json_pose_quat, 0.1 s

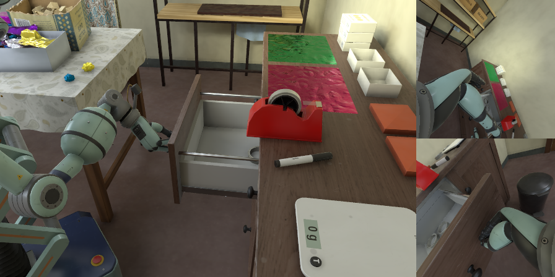R 577 -200 118, 85 0 -52, -28 -85 -45, 0, tips 14 41 124, 23 47 124, 5 50 125, -10 41 59. L 463 141 551, 34 -92 -19, -86 -38 32, 96, tips 15 12 123, 21 -106 124, 4 -106 125, -13 -107 122. Camera 198 -899 706, 47 65 -60, 81 -59 -1
{"right": {"position": [0.577, -0.200, 0.118], "rotation": [0.133, -0.840, 0.239, -0.469], "gripper": 0.000, "thumb": [0.014, 0.041, 0.124], "index": [0.023, 0.047, 0.124], "middle": [0.005, 0.050, 0.125], "ring": [-0.010, 0.041, 0.059]}, "left": {"position": [0.463, 0.141, 0.551], "rotation": [0.447, 0.697, -0.329, 0.454], "gripper": 0.096, "thumb": [0.015, 0.012, 0.123], "index": [0.021, -0.106, 0.124], "middle": [0.004, -0.106, 0.125], "ring": [-0.013, -0.107, 0.122]}}

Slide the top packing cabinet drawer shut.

{"right": {"position": [0.600, -0.224, 0.119], "rotation": [0.132, -0.838, 0.238, -0.472], "thumb": [0.015, 0.045, 0.123], "index": [0.024, 0.049, 0.125], "middle": [0.006, 0.050, 0.125]}, "left": {"rotation": [0.447, 0.697, -0.329, 0.455]}}
